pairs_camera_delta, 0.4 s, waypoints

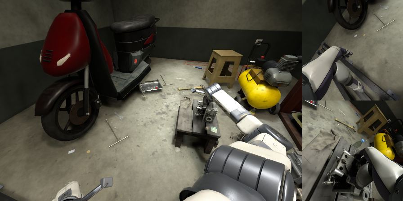R 373 33 884, 7 77 63, 37 -61 70, 6, tips 18 31 106, 19 59 107, 6 44 64, -10 41 57, -22 41 52. L -238 352 436, 0 81 59, 69 43 -58, 96, tips 15 12 123, 21 -106 124, 4 -106 125, -13 -107 122, -28 -104 102. Base. Camera 888, 0 -81 -59

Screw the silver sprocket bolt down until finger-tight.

R: position x=+0 y=+0 z=+0 rotation rx=+0.0 ry=-0.1 rz=-0.1 grip=-2 thumb thumb_x=+0 thumb_y=+3 thumb_z=+1 index index_x=+0 index_y=+0 index_z=+0 middle middle_x=+0 middle_y=+0 middle_z=+8 ring ring_x=+0 ring_y=-1 ring_z=+6 little little_x=+1 little_y=-1 little_z=+6 | L: position x=+0 y=+0 z=+0 | base forward=+0 left=+0 turn_left=+0.0
